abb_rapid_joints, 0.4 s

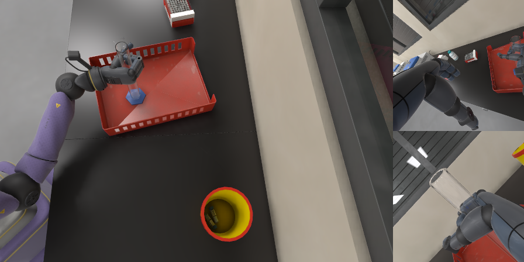R joints 37 -1 -20 79 -69 -51 158, 699 -217 177, 99 14 2, 14 -99 6, 2, tips 17 3 106, 26 21 66, 7 21 66. L joints 112 8 -75 80 67 -98 68, 548 -4 362, 0 0 -100, -100 0 0, 83, tips 17 11 104, 26 -92 107, 7 -92 107. Torso joints 346. Camera 429 -587 779, 31 17 -93, 65 -76 8
T_ROB_R: MoveAbsJ [36.5,-0.6,-20.1,78.6,-69.0,-51.0,157.5], vmax, fine, tool0;
T_ROB_R: g_MoveTo 2.4;
T_ROB_R: Set_thumb [17.0,3.1,105.6];
T_ROB_R: Set_index [26.3,21.1,66.1];
T_ROB_R: Set_middle [7.2,21.1,66.0];
T_ROB_L: MoveAbsJ [111.6,7.8,-74.9,80.5,67.1,-97.8,68.4], vmax, fine, tool0;
T_ROB_L: g_MoveTo 82.6;
T_ROB_L: Set_thumb [16.8,10.8,104.2];
T_ROB_L: Set_index [26.3,-91.8,106.5];
T_ROB_L: Set_middle [7.2,-91.8,106.5];
Set_torso [345.7];

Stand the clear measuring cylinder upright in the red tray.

T_ROB_R: MoveAbsJ [36.1,-0.5,-20.0,79.4,-68.8,-51.1,157.0], vmax, fine, tool0;
T_ROB_R: g_MoveTo 6.4;
T_ROB_R: Set_thumb [17.0,0.1,105.6];
T_ROB_R: Set_index [26.3,23.3,67.2];
T_ROB_R: Set_middle [7.2,23.3,67.2];
